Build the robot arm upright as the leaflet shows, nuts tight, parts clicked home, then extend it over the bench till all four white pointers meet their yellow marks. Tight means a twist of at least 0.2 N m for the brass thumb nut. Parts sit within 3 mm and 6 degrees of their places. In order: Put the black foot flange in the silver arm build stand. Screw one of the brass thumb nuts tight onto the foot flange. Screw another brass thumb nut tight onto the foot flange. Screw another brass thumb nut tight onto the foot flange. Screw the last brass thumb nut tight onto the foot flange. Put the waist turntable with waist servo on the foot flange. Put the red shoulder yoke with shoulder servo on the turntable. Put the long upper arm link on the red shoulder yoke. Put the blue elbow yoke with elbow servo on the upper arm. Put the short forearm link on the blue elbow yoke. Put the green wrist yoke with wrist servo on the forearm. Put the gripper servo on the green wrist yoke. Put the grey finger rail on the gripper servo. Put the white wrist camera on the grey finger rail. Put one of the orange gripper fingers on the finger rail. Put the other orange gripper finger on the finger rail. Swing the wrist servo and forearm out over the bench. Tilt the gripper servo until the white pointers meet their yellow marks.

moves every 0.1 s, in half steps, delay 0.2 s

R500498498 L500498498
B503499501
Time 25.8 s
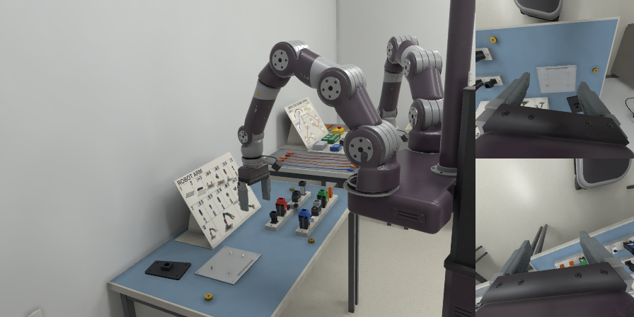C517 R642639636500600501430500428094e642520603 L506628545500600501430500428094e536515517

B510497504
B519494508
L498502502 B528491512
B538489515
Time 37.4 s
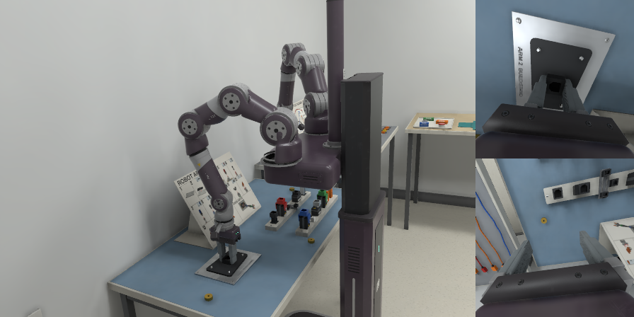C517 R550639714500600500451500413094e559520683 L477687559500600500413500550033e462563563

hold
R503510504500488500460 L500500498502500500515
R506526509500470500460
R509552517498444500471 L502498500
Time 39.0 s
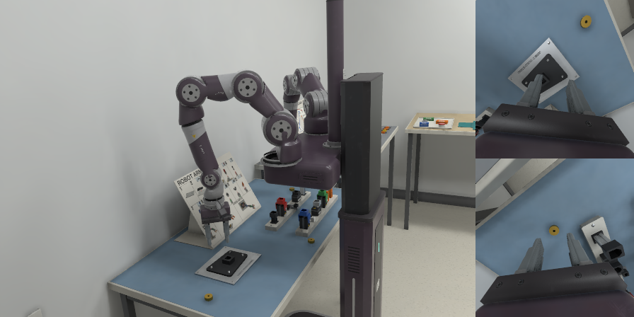C517 R555675725500600500563500423048e560554699 L471658543500600501403500475048e466534544

L476426431498420498500
L478436439498430498500
L482448450500444500500
L486458458500454500500
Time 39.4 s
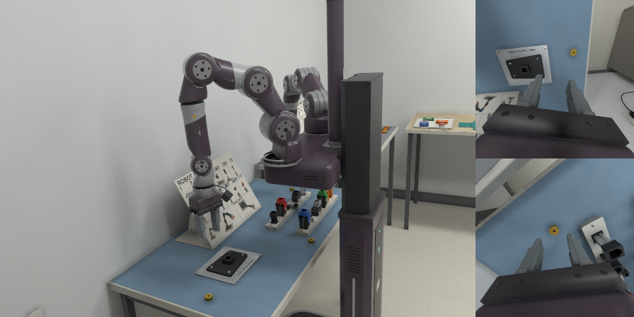C517 R555675725500600500563500422048e560554699 L467642528500600500433500425048e474518531

L488464461500458500500
L489470465500464500500
L491478473500474500500
L497490486
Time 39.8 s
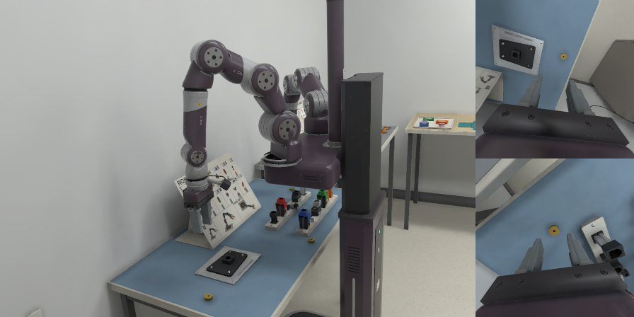C517 R555675725500600500563500422048e560553699 L463633520499600501462500407048e481511527

hold
hold
hold
hold
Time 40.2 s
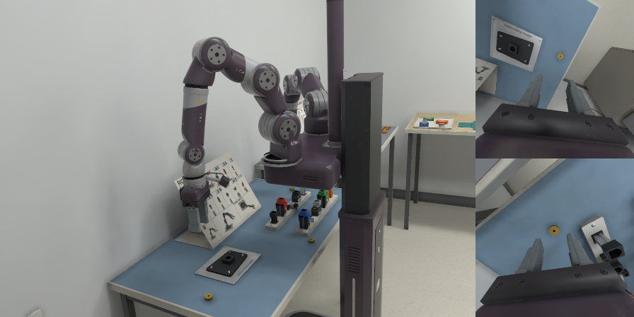C517 R555675725500600500563500422048e560553699 L463632517499600501470500405048e483509526

hold
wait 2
R502512500
R502528500
R502550500
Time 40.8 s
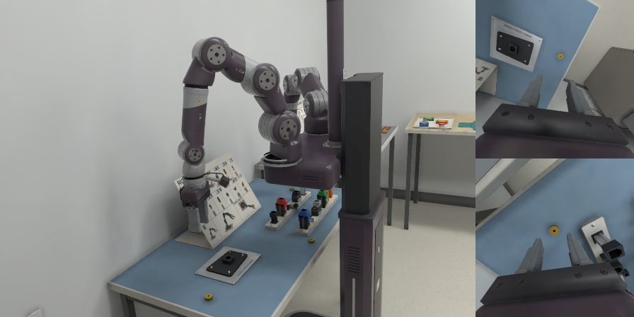C517 R555675725500600500563500422048e560553699 L463632518499600500470500405048e483509526

R500564500
R500558500
R502538500
R502518500
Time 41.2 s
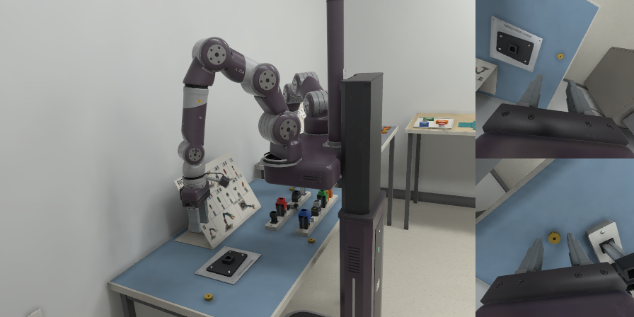C517 R555685725500600499563499422048e560563700 L463632518499600501470500405048e483509526

hold
hold
hold
hold
R502498498500500500460
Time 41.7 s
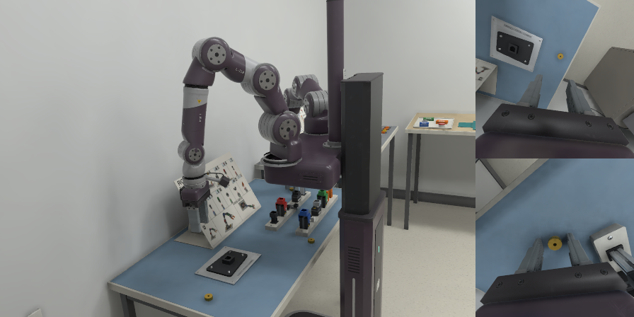C517 R555690725500600500563500422048e560568700 L463632518499600500470500405048e483509526

R502498498500500500460
R500498500500500500467
hold
hold
R502498498
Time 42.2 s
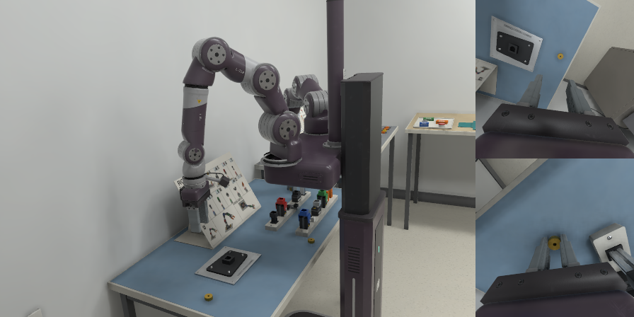C517 R555690725500600500563500422023e560568700 L463632518499600500470500405048e483509526

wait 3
R502486500
R499474496502498500500
R493464485500490500500
R485460466500480500500
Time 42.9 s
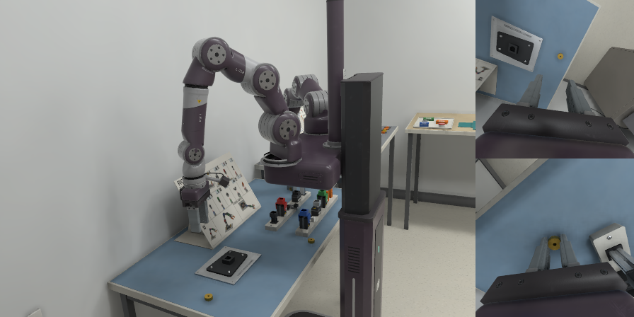C517 R555690725500600500563500422023e560568700 L463632518499600500470500405048e483509526

R472462440500466500500
R461470416498454500500
R455478405498450500500
R452482401498448500500e447474455
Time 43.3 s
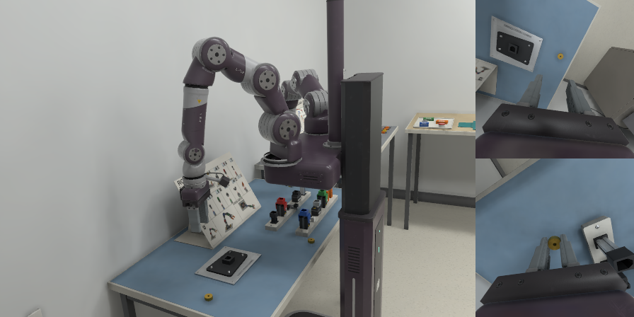C517 R552682718500600501574500433023e557558698 L463632518499600500470500405048e483509526

R452486399498448500500e445482448
R452488397500448500500e436484451 L502498498e500500498
R454492397500450500500
R456494397500450500500
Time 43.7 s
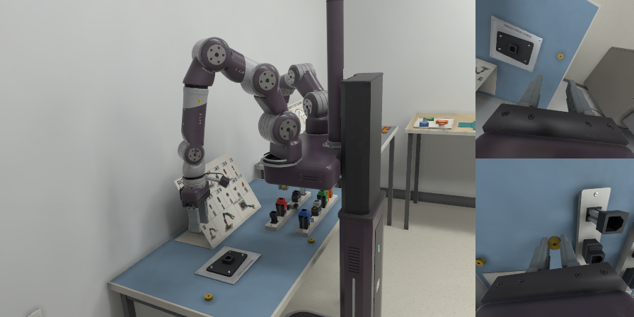C517 R541678698500600500594500465023e546552688 L463632518499600500470500405048e483509526

R454494399498448500500
R452494401498448500500
R452494399498448502500
R452496401496448503500
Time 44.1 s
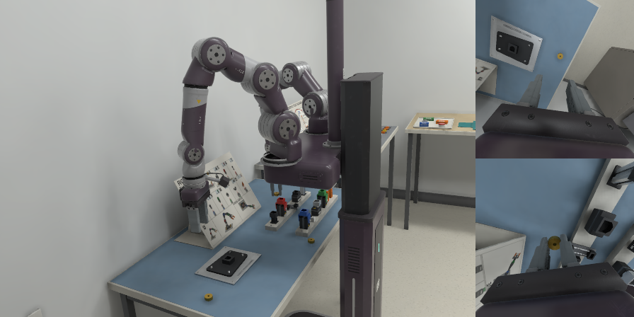C517 R530677676501600501600499502023e530550676 L462632517499600500470500405048e483509526

R452496401496448501500
R452498401498448500500
R452498401498448502500
R450498400498448502500
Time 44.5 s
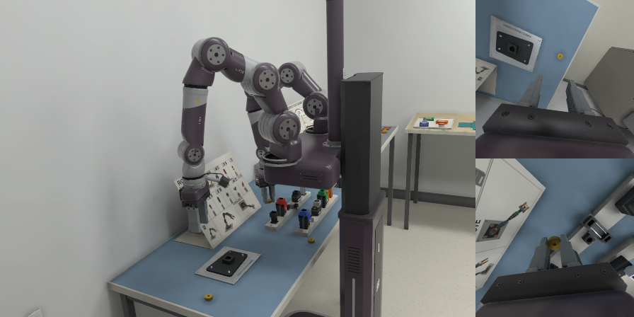C517 R520676654501600501592499539023e516549656 L462632517499600500470500405048e483509526

R450500400498448500500
R452500401496448501500
R450500402496448501500
R448502400498448500500
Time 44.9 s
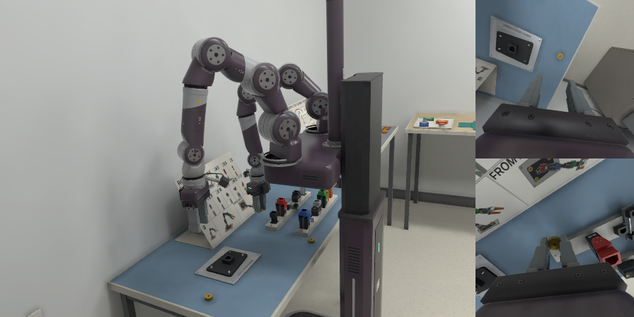C517 R509676633500600502571498571023e509549632 L462632517499600500470500405048e483509526

R451502404498450500500
R448502402500448500500
R450504400500446502500
R452504399498448500500
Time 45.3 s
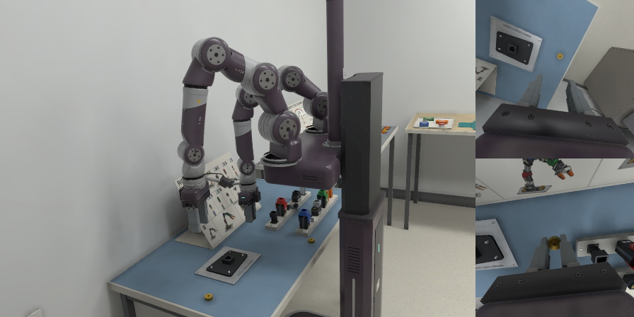C517 R498676611501600500540500592023e508550613 L462632517499600500470500405048e483509526

R452506397498448500500
R450508400498450500500
R457510415498456500500
R466512431496464501500
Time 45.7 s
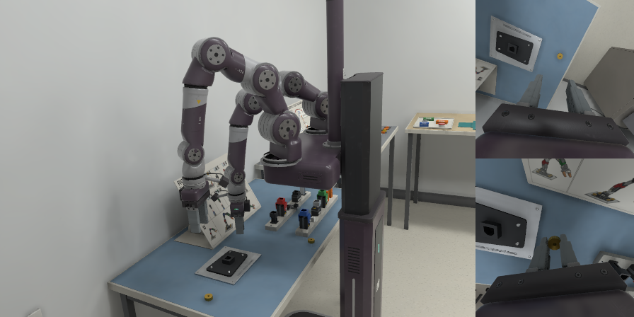C517 R488677590500600501502499600023e509554599 L462632517499600500470500405048e483509526

R480518459496478501500
R492520481498490502500
R497512496
R500504500
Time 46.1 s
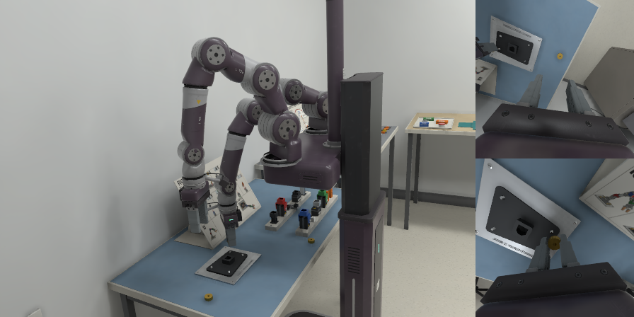C517 R481680575501600501476499597023e509562591 L462632517499600501470500405048e483509526

hold
R502498500
hold
hold
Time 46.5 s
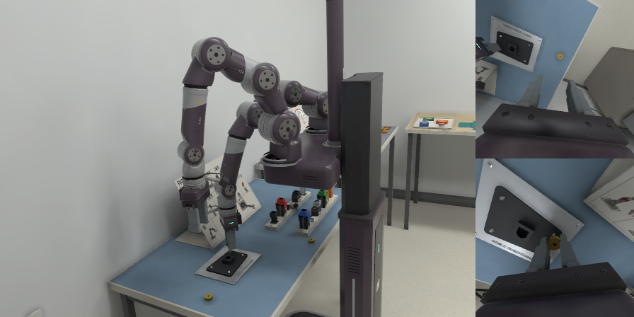C517 R480682575500600500475500597023e509564591 L462632517499600501470500405048e483509526

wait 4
R502498502
hold
hold
hold
R498502500
R496506499
R498508498
R500510498
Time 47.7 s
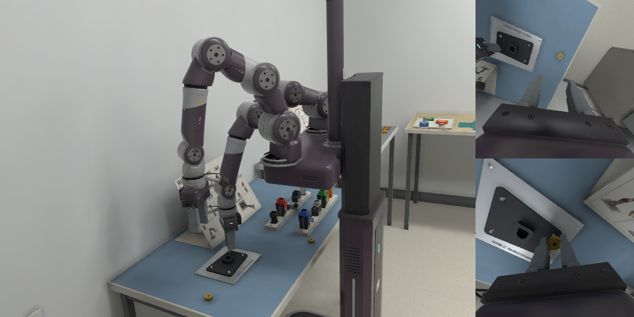C517 R480683575500600500475499597023e509564591 L462632517499600501470500405048e483509526

R500510500
R502512502
R502510500
R500508500
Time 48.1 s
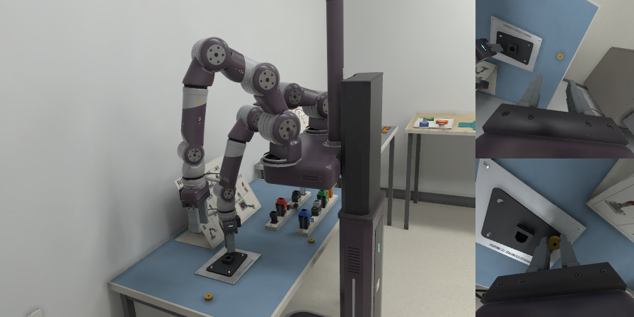C517 R479685574500600501475499597023e509567591 L462632517499600501470500405048e483509526

hold
hold
hold
R502508500500546500500
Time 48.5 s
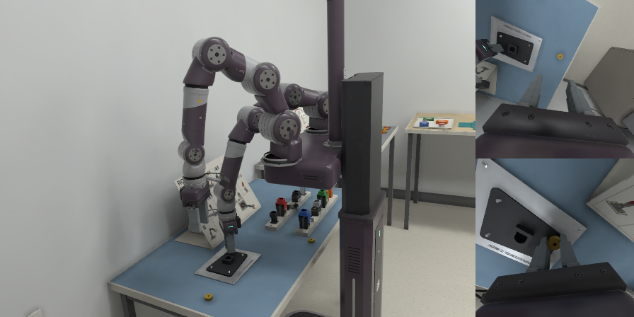C517 R479686574500600501475499597023e509568591 L463632517499600501470500405048e483509526

R503502504500592500500
R503502504500610500500
R503502504500612502500
R503502504500614502500
